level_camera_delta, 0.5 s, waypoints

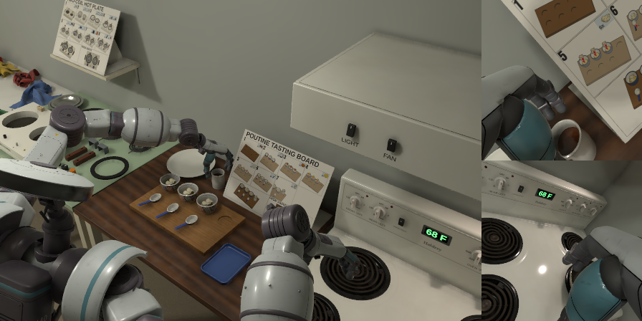R 200 921 783, 0 100 -1, 97 0 25, 119, tips 21 -14 152, 30 130 154, 6 130 155. L -107 1164 1561, 0 100 0, -81 0 -58, 78, tips 21 -9 153, 34 -107 155, 9 -107 154. Camera 1248, 0 58 81, 100 1 0

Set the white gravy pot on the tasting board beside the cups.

R500500500t500500500 L500527500501500500501t500500500i500500500m500500500
